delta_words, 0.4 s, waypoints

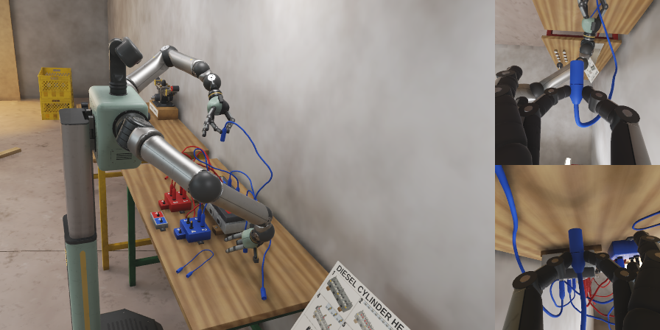R 80 949 1462, -22 69 69, -95 -1 -31, 10, tips 0 -14 143, 23 78 144, 0 13 145, -23 78 145. L -49 514 1600, 30 65 -70, 92 0 39, 11, tips 0 14 145, 23 -78 145, 0 -15 146, -23 -78 145. Base. Camera 1026, 3 38 92, 100 -9 0

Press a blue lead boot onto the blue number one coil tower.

R left 60 up 70 away 19 tipaway 1 cw 7 close 10t500537475i500500500m500448452r500500500 L left 6 up 4 away 86 cw 4 close 11t500481491i500501501m500529485r500500500 B500500500
